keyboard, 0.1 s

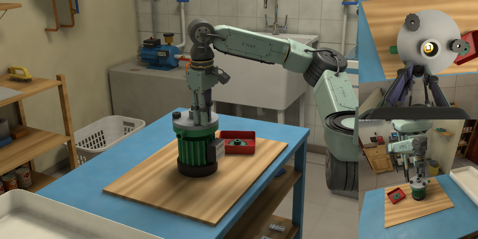R 46 472 1213, 0 100 0, 62 0 78, 23. Base. Camera 676, -2 37 93, 100 6 0

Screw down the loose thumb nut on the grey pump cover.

> e13 x23
